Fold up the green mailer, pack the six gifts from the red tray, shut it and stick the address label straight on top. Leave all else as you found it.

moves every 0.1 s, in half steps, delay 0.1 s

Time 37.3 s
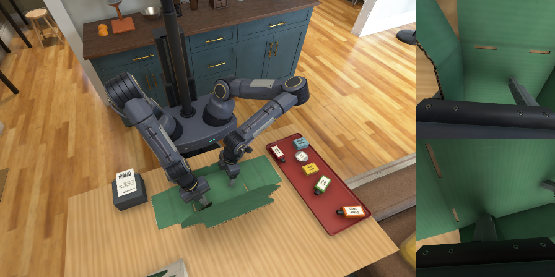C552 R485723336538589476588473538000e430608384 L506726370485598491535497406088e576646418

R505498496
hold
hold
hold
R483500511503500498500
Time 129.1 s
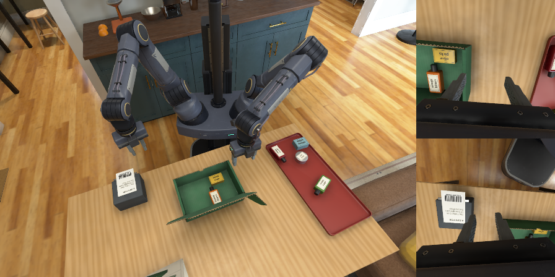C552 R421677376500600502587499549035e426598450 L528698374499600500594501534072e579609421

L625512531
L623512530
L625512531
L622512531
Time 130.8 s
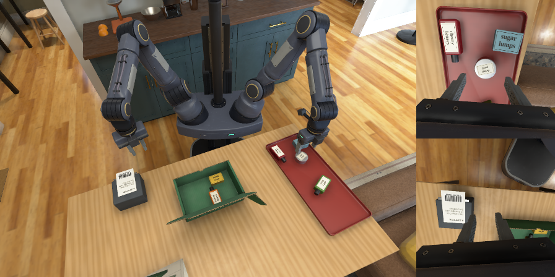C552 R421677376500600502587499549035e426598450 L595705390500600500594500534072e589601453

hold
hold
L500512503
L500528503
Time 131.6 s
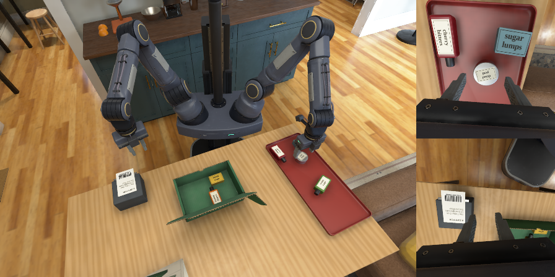C552 R421677376500600502587499549035e426598450 L595714389500600500594500534072e592604448

L500542503e524520478
L500536503500500500476
L500522503
hold
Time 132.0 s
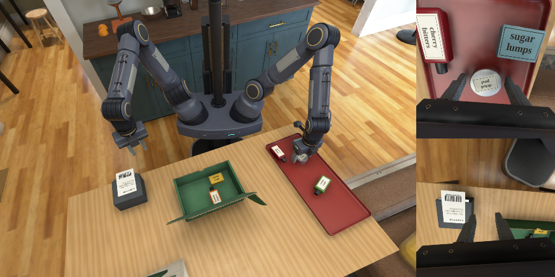C552 R421677376500600502587499549035e426598450 L595723389500600500594500534072e597608443

hold
hold
hold
hold
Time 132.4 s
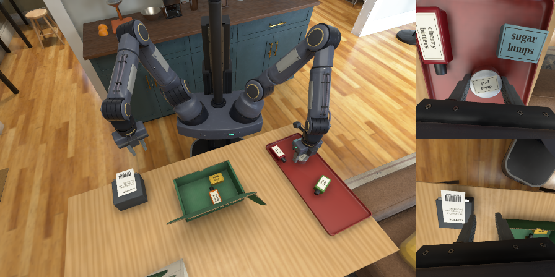C552 R421677376500600502587499549035e426598450 L595724389500600500594500534054e597608442

hold
L501500502500500500492
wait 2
L498478501
L498452501
L490428497
L474422490
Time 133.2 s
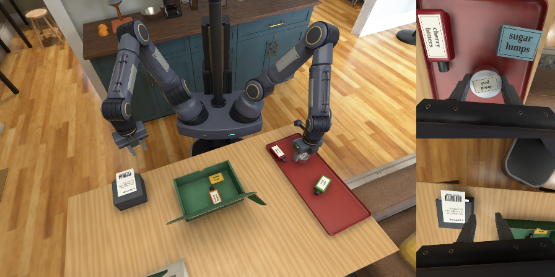C552 R421677376500600502587499549035e426598450 L595720389500600500594500534054e595606445

L440438476
L406462462
L384476454
L379478451
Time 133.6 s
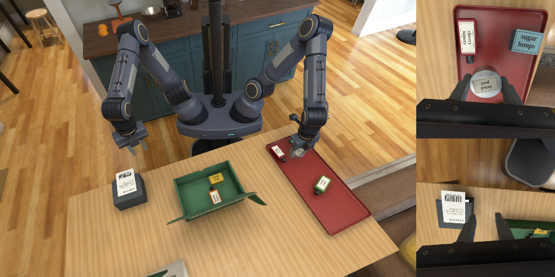C552 R421677376500600502587499549035e426598450 L583707384500600500594500534054e591603447

L375476449498500501500
L378478449
L379478451e480522421
L376478450e469526417
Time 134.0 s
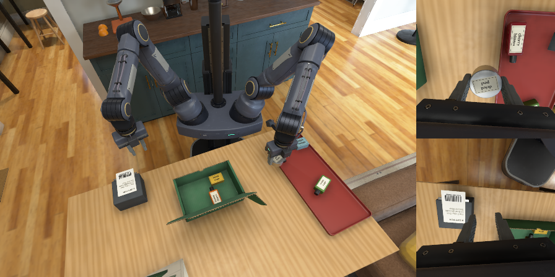C552 R421677376500600502587499549035e426598450 L557703373500600500594500534054e588606434

L380480450e455526418
L380484450e444528420
L378488446e432532418
L381494447e423538423
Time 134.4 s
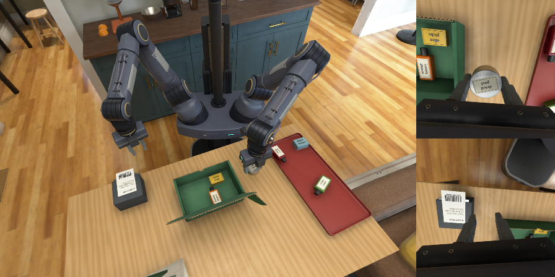C552 R421677376500600502587499549035e426598450 L530698362500600500594500534054e579612416

L377496445e413544426
L380498445e405548435
L380498445e398550443
L382500445e389558451
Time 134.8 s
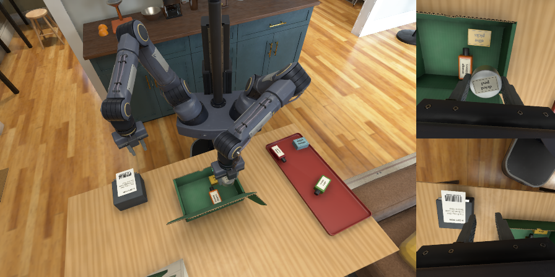C552 R421677376500600502587499549035e426598450 L504698349500600501594500534054e561621400

L389502448e386562463
L397506451e384570473
L427516466e415558483
L468528485
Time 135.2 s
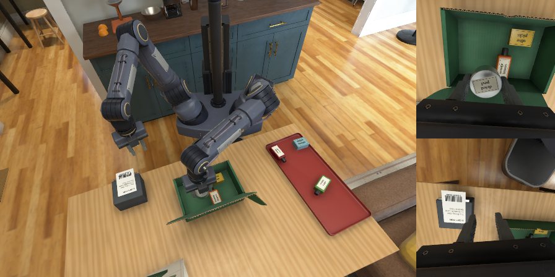C552 R421677376500600502587499549035e426597450 L482698339500600501594500534054e536635392

L495522494
hold
hold
hold
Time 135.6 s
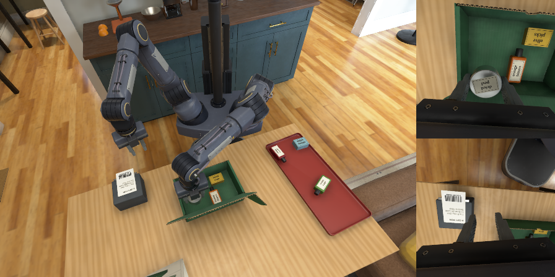C552 R421677376500600502587499549035e426597450 L475703336500600500594500534054e531639390

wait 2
L505496503
hold
L504498502
hold
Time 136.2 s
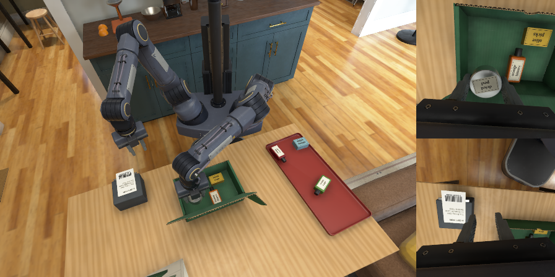C552 R421677376500600502587499549035e426597450 L475702336500600500594500534054e531639391

hold
L502518503
L502538503
L501558502
L501568502
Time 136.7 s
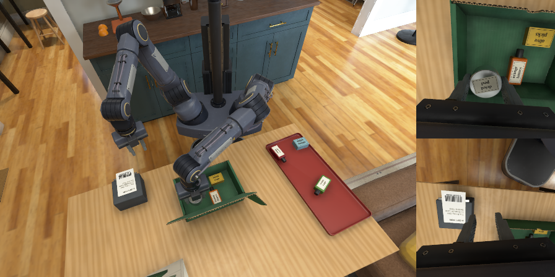C552 R421677376500600502587499549035e426597450 L475707336500600500594500534054e532640390

L501568502
L503554500
L501538502
L502528503500502500510
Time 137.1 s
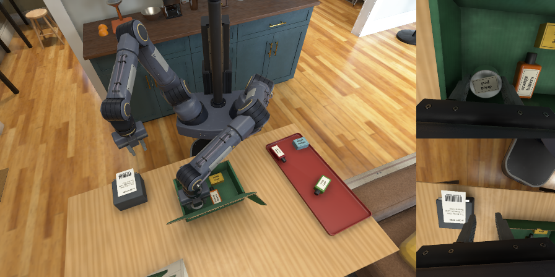C552 R421677376500600502587499549035e426597450 L475719336500600500594500534054e532645388

L502514503500502500509
L501504502
hold
hold
